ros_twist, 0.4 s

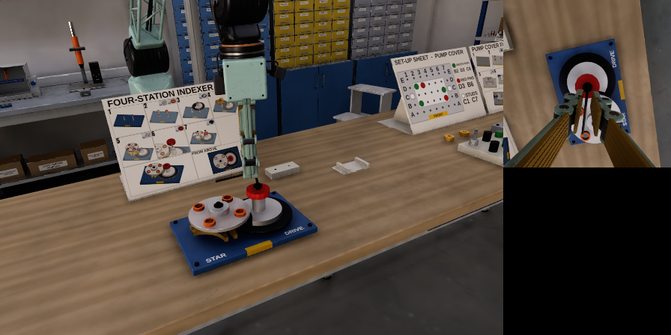R 804 81 158, 1 0 -100, 95 -33 1, 16. Camera 1469 -189 494, -84 34 -43, 41 91 -6

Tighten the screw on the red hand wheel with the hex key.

twist: {linear: {x: 0.070, y: -0.058, z: 0.021}, angular: {x: 0.00, y: 0.00, z: 0.00}}
gripper: {position: 0.016}
